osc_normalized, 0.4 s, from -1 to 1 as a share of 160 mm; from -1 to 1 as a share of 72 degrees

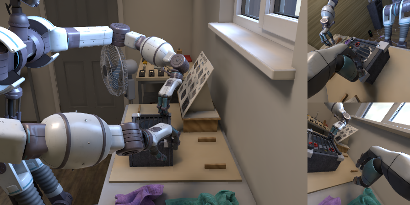R 632 -267 1035, 31 35 -88, 59 66 47, 36, tips 21 29 153, 34 86 155, 9 86 154. L 637 164 1006, -2 -3 -100, 45 89 -4, 11, tips 32 -42 152, 34 -79 155, 8 -68 153. Base. Camera 607 -1193 1588, -2 93 -37, 100 1 -3

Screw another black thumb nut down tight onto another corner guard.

[0.000, 0.000, 0.000, 0.000, 0.000, 0.000, 0.39, 0.000, 0.000, 0.000, 0.000, 0.000, 0.000, 0.000, 0.000, 0.000, 0.000, 0.000, 0.000, 0.000, 0.000, 0.000, 0.50, -0.035, 0.072, 0.002, 0.003, -0.063, -0.005, 0.001, -0.101, 0.002, 0.000, 0.000, 0.000]
